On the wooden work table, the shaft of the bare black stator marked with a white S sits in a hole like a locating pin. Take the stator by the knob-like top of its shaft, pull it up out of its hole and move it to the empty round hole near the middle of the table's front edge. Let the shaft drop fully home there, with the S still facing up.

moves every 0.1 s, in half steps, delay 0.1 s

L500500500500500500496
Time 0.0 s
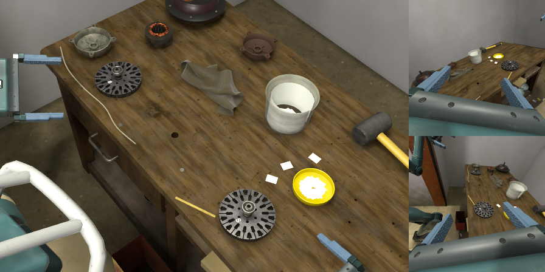C552 R543696337457542580575467558110e542726246 L429690429595522522511543410110e367744383

L507506502
L521512505499500501492
L541524506496500504500
L563536504493500507496
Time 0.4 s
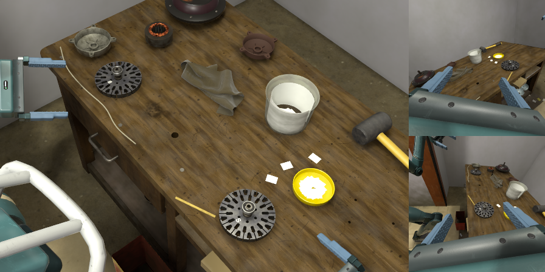C552 R543696337457542580575467558110e542726246 L436694431594525522510541409098e367744383

L581544500490500509500
L591548490488500511496
L596548481487500512500
L598548474485500513496
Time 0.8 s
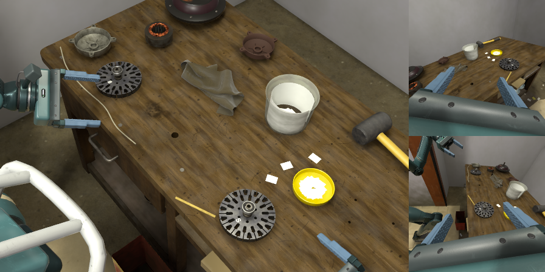C552 R543696337457542580575467558110e542726246 L455704428592534519507533406090e368743386

L596546466485500513500
L595546462484500515496
L593544459484500515500e539482546
L591544458481500515496
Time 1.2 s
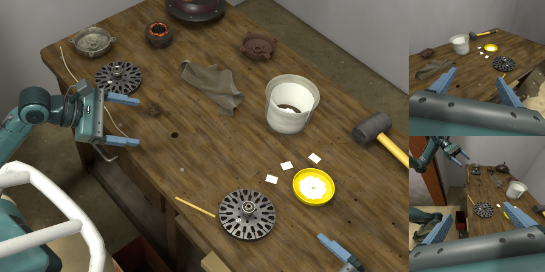C552 R543696337457542580575467558110e542726246 L473712421588545515504524403085e373739395

L589546455481500515500e581510529
L589546452484500515496e614540504
L589546449485500513500e636556477
L587546448485500513496e638554456
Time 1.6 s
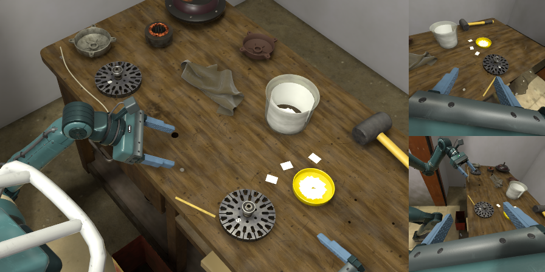C552 R543696337457542580575467558110e542726246 L495723410582556507502511401074e395745396

L585548447487500512500e629548437
L585548447487500512496e617540424
L579550450490500509500e605532413
L569546454493500507496e587524408
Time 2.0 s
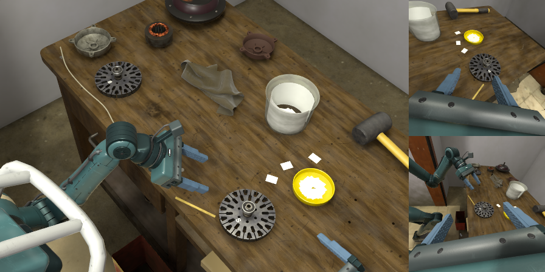C552 R543696337457542580575467558110e542726246 L510732400578563502501502400069e420754381

L554540462494500505500e566516415
L538528474e544508436
L520518487e523506460
L509506495e509502483
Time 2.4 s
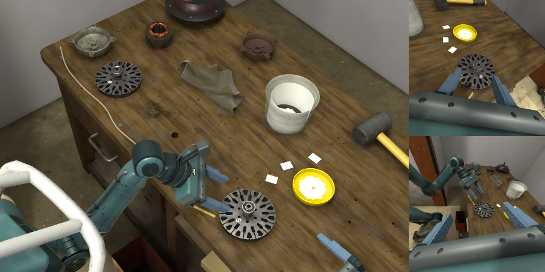C552 R543696337457542580575467558110e542726246 L519739394576565500501500400065e431756367

hold
hold
L501502501
L508508500e508502485
L517518501500500500493e517502468
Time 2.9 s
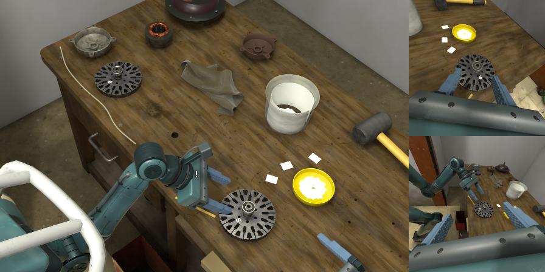C552 R543696337457542580575467558110e542726246 L520740394576564501501500400065e432756365

L531530499e516502470
L541542498500500500491
L548546499501500499500
L548542499501500499494
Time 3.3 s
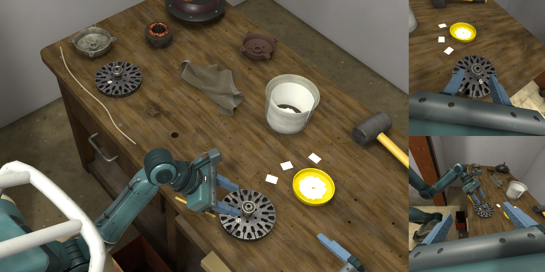C552 R543696337457542580575467558110e542726246 L527747394576564500501500400052e435756360

L538534500
L525522501
L514510501
hold
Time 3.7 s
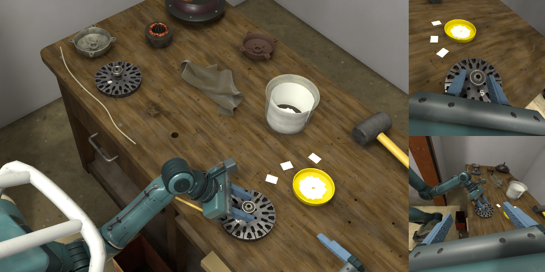C552 R543696337457542580575467558110e542726246 L534753394577564501501500400046e437756359

hold
L500500500500500500472
hold
hold
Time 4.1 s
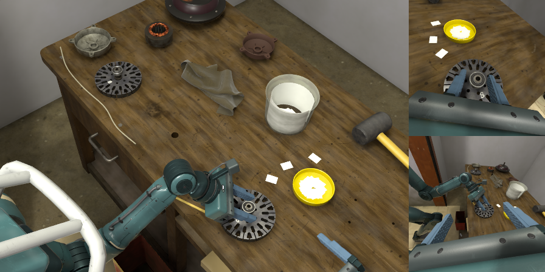C552 R543696337457542580575467558110e542726246 L535753394577564501501500400038e437756359

hold
L499500501
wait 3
L499486501
L499470501
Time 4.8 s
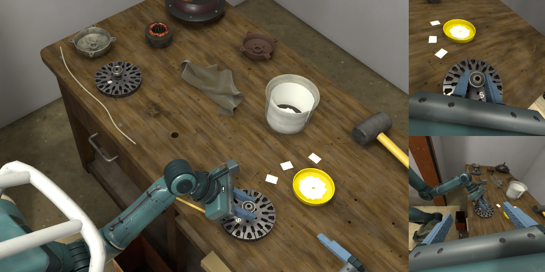C552 R543696337457542580575467558110e542726246 L535753393577564501500500400031e437756359

L500442500
L501416499e529478520
L499404499e531474526
L496408504
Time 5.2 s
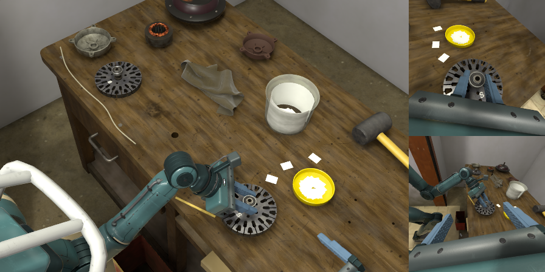C552 R543696337457542580575467558110e542726246 L534743394576565500501500400031e442751363

L482418522500496497500
L467432547500492497500
L451452568501488499500
L441472581501486499500
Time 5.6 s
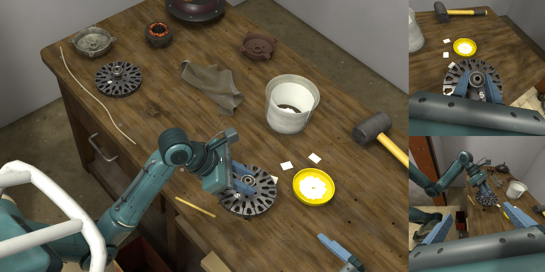C552 R543696337457542580575467558110e542726246 L530728400576565503504500400031e446747370

L435486586500484497500e471504537
L435490589500482497500e467506538
L435494589501480499500e469502534
L438494586501480499500e472500531
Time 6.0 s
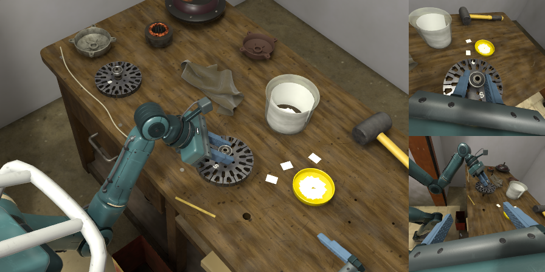C552 R543696337457542580575467558110e542726246 L515726421575564514518500402031e440747378

L434494587501480499500e470498533
L434496587500482500500e471498534
L435498586500484500500e472496531
L438504583501484499500e472496528
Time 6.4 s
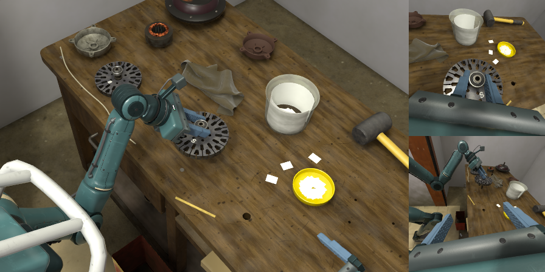C552 R543696337457542580575467558110e542726246 L503726438573565523530500405031e434747385

L444506575501486499500e471498524
L452512563500490500500
L465508545
L476506530501498499500
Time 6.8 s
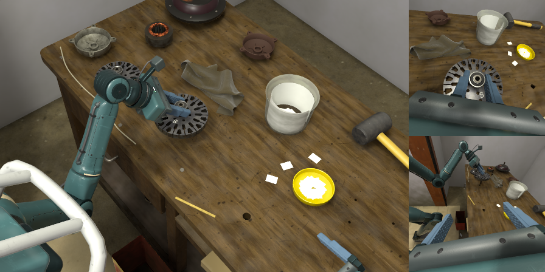C552 R543696337457542580575467558110e542726246 L491730454571565529538500408031e428746389

L487498512
hold
hold
hold
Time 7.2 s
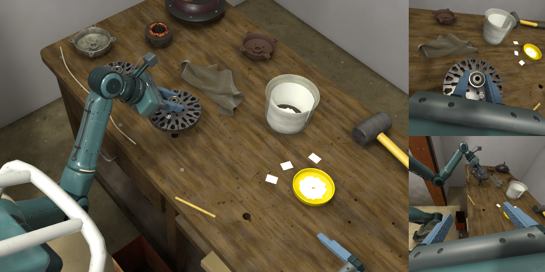C552 R543696337457542580575467558110e542726246 L490731456571564529538500408031e427746389

hold
hold
hold
L500490497
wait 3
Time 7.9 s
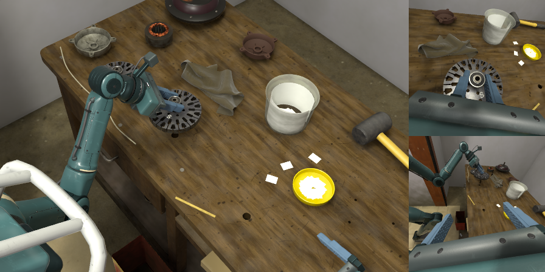C552 R543696337457542580575467558110e542726246 L490731456571564529538500408031e428746389

L497500497
L496510496
L496516496
L497514497
L497514497
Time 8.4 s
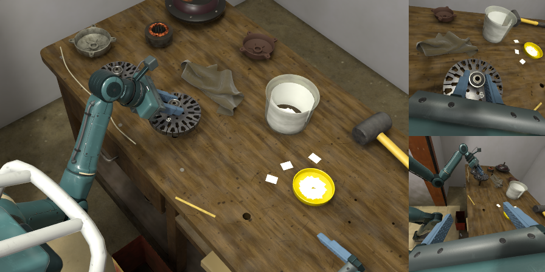C552 R543696337457542580575467558110e542726246 L489734455571564529538500408031e427748387

L497518497
L499526499
L499536499
L499544499
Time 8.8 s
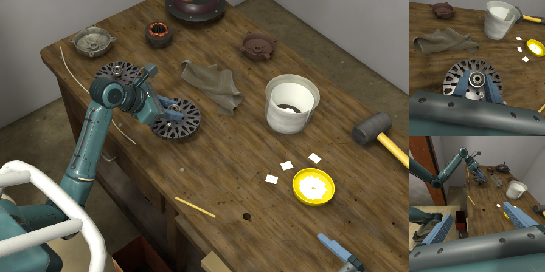C552 R543696337457542580575467558110e542726246 L489742455571564530538500408031e425751384

L499548499
L499540499
L497530497
L497516497e489506494
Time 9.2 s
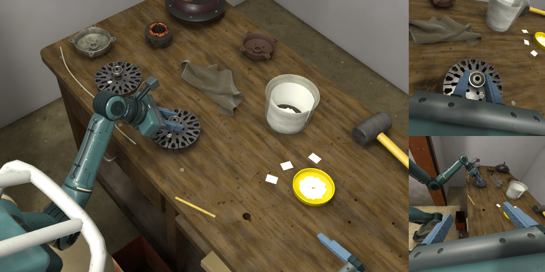C552 R543696337457542580575467558110e542726246 L490751455571564530538500408031e423754380

L499512499
hold
L499500499500500500500
hold
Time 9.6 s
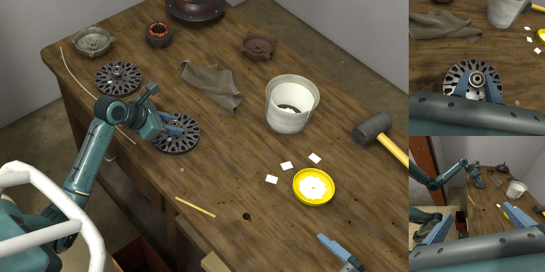C552 R543696337457542580575467558110e542726246 L489754455571564530539500408031e422754379

hold
L499494499
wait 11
L500498500500500500513
hold
hold
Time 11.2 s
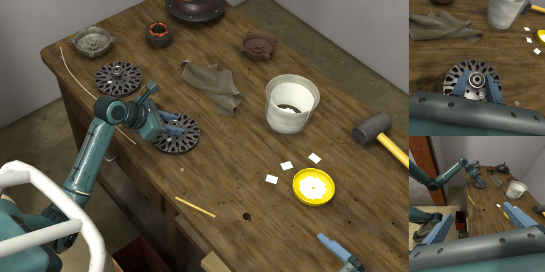C552 R543696337457542580575467558110e542726246 L490753455571564530539500408044e422754380

L499506499
L499504499500500500516
L493496495499500501500
L485488492499500501514
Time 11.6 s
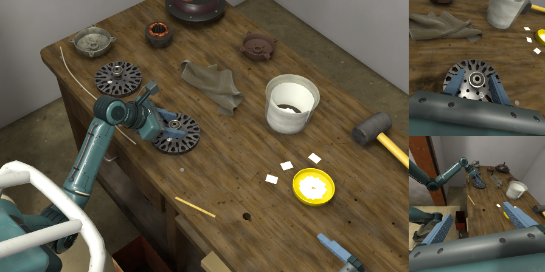C552 R543696337457542580575467558110e542726246 L489753455571564530539500408060e422754379

L471468489
L461450484500500500508
L454430482
L454420479500500500507
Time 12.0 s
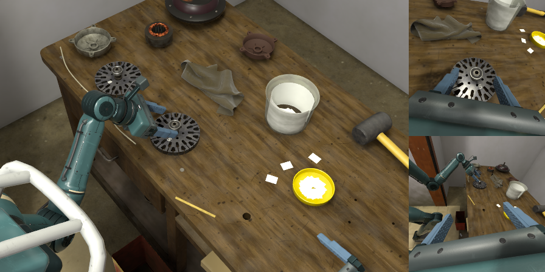C552 R543696337457542580575467558110e542726246 L481743452571564530539500408075e420754381

L460418482
L469426487500500500508
L479442492
L487460495e499484525
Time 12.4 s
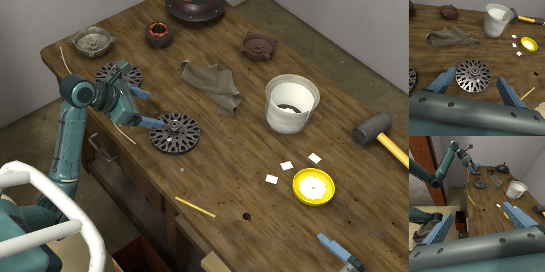C552 R543696337457542580575467558110e542726246 L474727448571564530539500408090e421750387

L493480498
hold
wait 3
L501502501
hold
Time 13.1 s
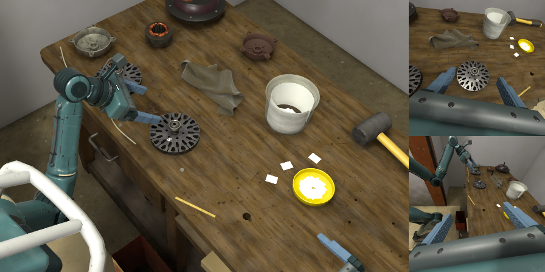C552 R543696337457542580575467558110e542726246 L474725448571564530539500408090e420749389

hold
hold
hold
hold
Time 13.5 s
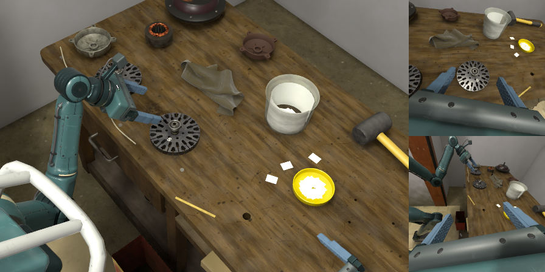C552 R543696337457542580575467558110e542726246 L474725448571564530539500408090e420749389

hold
hold
hold
hold
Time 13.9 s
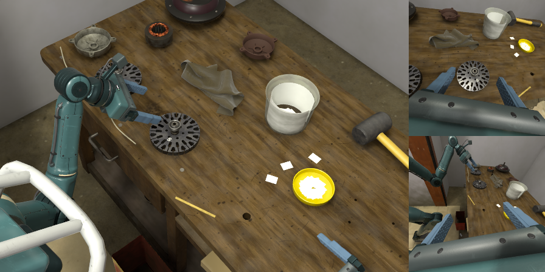C552 R543696337457542580575467558110e542726246 L474725448571564530539500408090e420749389

done
